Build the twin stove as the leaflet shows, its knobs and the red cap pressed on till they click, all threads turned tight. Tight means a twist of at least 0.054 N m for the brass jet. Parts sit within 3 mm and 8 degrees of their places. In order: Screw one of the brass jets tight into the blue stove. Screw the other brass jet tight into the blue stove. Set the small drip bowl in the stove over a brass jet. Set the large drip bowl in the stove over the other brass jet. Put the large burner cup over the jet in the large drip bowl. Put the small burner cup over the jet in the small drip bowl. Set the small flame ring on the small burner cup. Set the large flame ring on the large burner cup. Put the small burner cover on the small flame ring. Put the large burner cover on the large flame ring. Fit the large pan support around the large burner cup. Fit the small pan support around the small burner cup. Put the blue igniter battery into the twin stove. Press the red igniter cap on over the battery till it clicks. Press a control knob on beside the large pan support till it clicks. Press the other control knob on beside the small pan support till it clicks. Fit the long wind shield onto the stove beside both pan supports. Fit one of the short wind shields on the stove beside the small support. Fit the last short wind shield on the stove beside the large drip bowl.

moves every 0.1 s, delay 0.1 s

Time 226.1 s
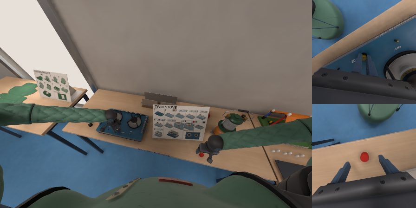C549 R590708307500600500401500517084e686573291 L424702347501600499443501582012e330578298 E496549

Re491493519
hold
hold
hold
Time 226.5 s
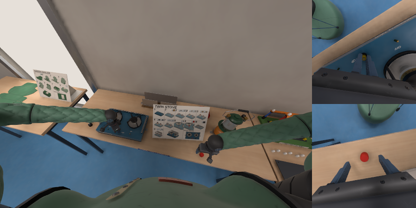C549 R590707306500600500401500517084e684570296 L424702347501600499443501582012e330578298 E496549

hold
R499503499500500500461
R498508499e496509505
R498513499e497514502
R498516498e497518500
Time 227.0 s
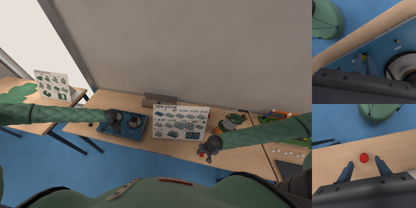C549 R589711306500600500401500517045e683573296 L424702347501600499443501582012e330578298 E496549

R499514499e498515500
R499508499e499511499
R499502500
R500500499
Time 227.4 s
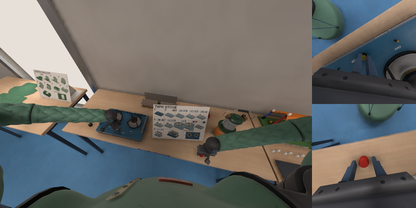C549 R589715306500600500401500517045e683577295 L424702347501600499443501582012e330578298 E496549

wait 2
R499499499500500500460 L500499499500500500535
R499499499500500500460
R500499499500500500460
R500498499500500500460
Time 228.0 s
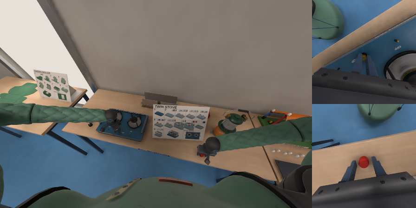C549 R589715306500600500401500517031e683577295 L424702347501600499443501582029e330578298 E496549

hold
hold
R499498499 L499498498
R497492500e502501496 L499494498
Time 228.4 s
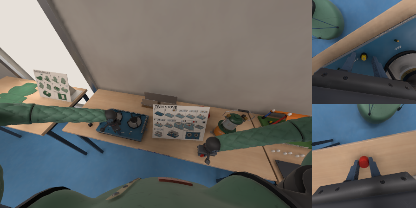C549 R589715306500600500401500517028e683577295 L424702347501600499443501582047e330578298 E496549

R493485501e503504491 L498488499
R479479503e500511495 L493476501500501500500
R462475508e492520508 L484466504500503500500
R448476512e481524528 L467462510501507500500
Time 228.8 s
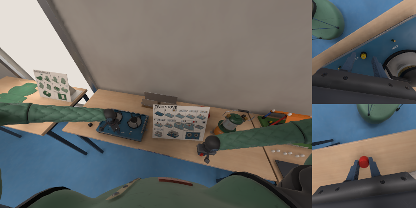C549 R585710307500600500401500517028e684579291 L423698347501600499443501582047e328575296 E496549

R440479514e471524545 L452465514500511500500
R438482515e463522553 L442471516500512500500
R437485515e458522555 L438477518500513500500
R438486515e454521553 L437489518501514501500
